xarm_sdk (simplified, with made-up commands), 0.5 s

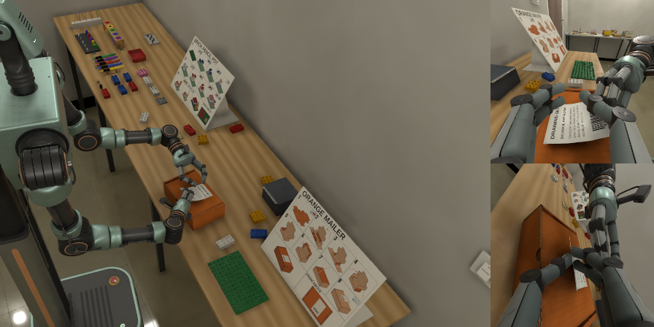R 481 7 867, 42 87 -27, 54 0 84, 0, tips 0 -7 145, 12 5 146, -12 8 147. L 538 26 904, 25 -93 -28, -96 -26 0, 20, tips 0 19 145, 12 -18 147, -12 -18 147. Base. Camera 209 -1132 2158, 30 66 -69, 93 -35 6
right.set_servo_cartesian([481.5, 6.8, 866.8, 107.9, -28.0, 145.7])
right.set_gripper_position(0)
right.move_thumb(0.0, -6.7, 144.7)
right.move_index(11.5, 5.4, 145.6)
right.move_middle(-11.5, 7.5, 146.7)
left.set_servo_cartesian([537.9, 26.1, 903.7, -179.7, -74.0, -75.0])
left.set_gripper_position(137)
left.move_thumb(0.0, 19.1, 145.3)
left.move_index(11.5, -18.2, 146.6)
left.move_middle(-11.5, -18.4, 146.6)
base.move(0.0, 0.0, 0.0)

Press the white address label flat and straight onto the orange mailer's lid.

right.set_servo_cartesian([481.6, 6.8, 866.8, 107.9, -28.0, 145.7])
right.move_thumb(0.0, -0.4, 141.8)
right.move_index(11.5, -2.0, 142.0)
right.move_middle(-11.5, 2.3, 144.5)
left.set_servo_cartesian([540.5, 23.8, 859.8, -179.5, -73.9, -75.2])
left.set_gripper_position(47)
left.move_thumb(0.0, 10.5, 143.0)
left.move_index(11.5, -10.6, 145.2)
left.move_middle(-11.5, -10.9, 145.2)
base.move(0.1, 0.0, 0.0)
